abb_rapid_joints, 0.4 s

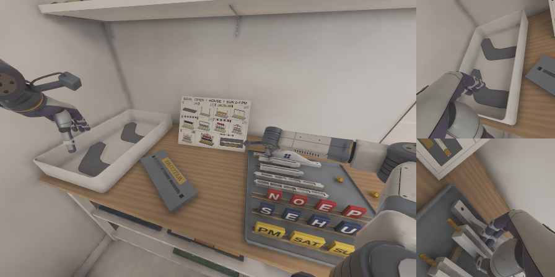R joints 87 77 -100 105 44 -79 66, 505 -528 52, -19 -27 -94, 81 -59 1, 18, tips 15 31 124, 23 63 125, 6 63 125, -10 41 57, -22 41 52. L joints 94 43 -62 99 67 -98 49, 592 200 311, 0 0 -100, -100 0 0, 96, tips 15 12 123, 21 -106 124, 4 -106 125, -13 -107 122, -28 -104 102. Torso joints 666. Base. Head -22 35. Camera 131 -33 545, 76 -30 -57, -37 -93 0
T_ROB_R: MoveAbsJ [86.8,77.3,-99.5,104.7,43.6,-79.5,66.1], vmax, fine, tool0;
T_ROB_R: g_MoveTo 17.6;
T_ROB_R: Set_thumb [14.8,30.7,124.3];
T_ROB_R: Set_index [23.5,63.1,125.3];
T_ROB_R: Set_middle [6.4,63.4,125.2];
T_ROB_R: Set_ring [-9.9,41.2,56.8];
T_ROB_R: Set_little [-21.5,40.8,52.1];
T_ROB_L: MoveAbsJ [93.7,42.7,-61.5,99.2,67.1,-97.7,48.9], vmax, fine, tool0;
T_ROB_L: g_MoveTo 96.0;
T_ROB_L: Set_thumb [15.1,12.0,123.1];
T_ROB_L: Set_index [21.1,-105.7,124.2];
T_ROB_L: Set_middle [4.0,-106.2,125.3];
T_ROB_L: Set_ring [-12.5,-106.9,121.5];
T_ROB_L: Set_little [-28.1,-104.4,102.2];
Set_torso [665.9];
Set_base [0.0,0.0,0.0];
Set_head [-21.6,35.1];

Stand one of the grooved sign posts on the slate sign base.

T_ROB_R: MoveAbsJ [91.4,66.6,-100.5,102.1,47.1,-84.4,73.7], vmax, fine, tool0;
T_ROB_R: g_MoveTo 2.9;
T_ROB_R: Set_thumb [16.5,43.2,120.6];
T_ROB_R: Set_index [22.7,58.0,123.9];
T_ROB_R: Set_middle [6.0,58.9,123.3];
T_ROB_R: Set_ring [-10.1,43.3,55.6];
T_ROB_R: Set_little [-21.6,41.8,51.0];
T_ROB_L: MoveAbsJ [93.8,42.8,-61.5,99.2,67.1,-97.8,48.9], vmax, fine, tool0;
